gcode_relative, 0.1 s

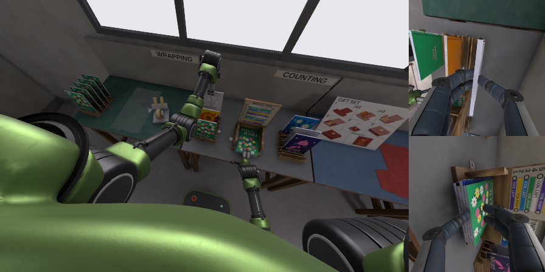R 473 -157 855, 91 0 -42, 42 0 91, 22, tips 0 -21 146, 12 19 147, -12 19 146. L 730 135 1067, -13 -1 -99, 99 4 -13, 0, tips 0 8 144, 12 -9 146, -12 -10 146. Base. Camera 95 16 1693, 45 12 -88, 25 -97 0

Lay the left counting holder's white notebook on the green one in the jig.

T1 G91 G1 X-3.5 Y0.6 Z6.6 A-0.1 B-0.2 C1.3 S29.2
T2 G91 G1 X-0.4 Y0.9 Z9.5 A-4.2 B0.9 C1.3 S0.0
